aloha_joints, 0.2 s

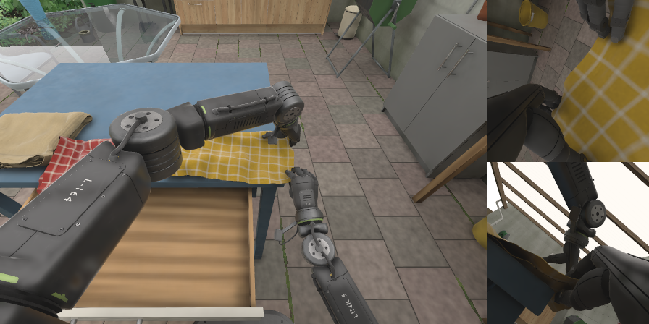R joints -16 13 -18 119 -98 -16 102, 482 -129 800, 91 10 -41, 41 5 91, 0, tips 13 31 106, 19 42 105, 4 40 106, -11 38 102, -24 40 92. L joints 83 -6 -93 56 70 -62 -35, 608 -107 807, 44 40 -80, -6 91 42, 76, tips 13 5 104, 18 -84 105, 4 -83 105, -11 -84 102, -23 -84 88. Torso joints 604. Base. Head 0 50. Camera 130 -1 1270, 64 0 -77, 0 -100 0
[1.452, -0.099, -1.619, 0.970, 1.224, -1.080, -0.603, 0.94, 0.013, 0.005, 0.104, 0.018, -0.084, 0.105, 0.004, -0.083, 0.105, -0.011, -0.084, 0.102, -0.023, -0.084, 0.088, -0.288, 0.229, -0.319, 2.077, -1.718, -0.288, 1.780, 0.00, 0.013, 0.031, 0.106, 0.019, 0.042, 0.105, 0.004, 0.040, 0.106, -0.011, 0.038, 0.102, -0.024, 0.040, 0.092, 0.604, 0.000, 0.000, 0.000, 0.000, 0.871]

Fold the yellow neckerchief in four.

[1.461, -0.118, -1.622, 0.947, 1.229, -1.101, -0.613, 0.94, 0.013, 0.005, 0.104, 0.018, -0.083, 0.105, 0.004, -0.083, 0.105, -0.011, -0.083, 0.102, -0.024, -0.084, 0.088, -0.288, 0.230, -0.319, 2.077, -1.718, -0.288, 1.780, 0.00, 0.014, 0.051, 0.098, 0.017, 0.033, 0.102, 0.004, 0.033, 0.102, -0.011, 0.038, 0.102, -0.023, 0.040, 0.092, 0.604, 0.000, 0.000, 0.000, -0.003, 0.871]
